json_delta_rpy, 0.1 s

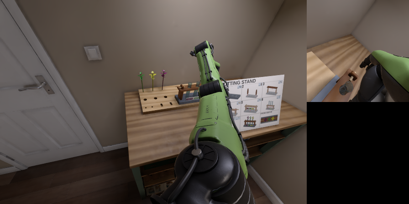R 275 -819 200, -11 -4 -99, -43 -90 9, 72, tips 15 -12 123, 15 105 124, 6 44 74, -10 40 66. Base. Head -49 40. Camera 106 -64 553, 51 -57 -64, -75 -66 0

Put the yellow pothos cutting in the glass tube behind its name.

{"arm": {"position": {"x": -3.3, "y": 0.3, "z": 0.9}, "rotation": {"roll": 0.4, "pitch": 2.4, "yaw": 1.8}, "grip": 0.52, "thumb": {"thumb_x": 0.0, "thumb_y": 4.0, "thumb_z": 0.5}, "index": {"index_x": 0.0, "index_y": -4.1, "index_z": 0.2}}}
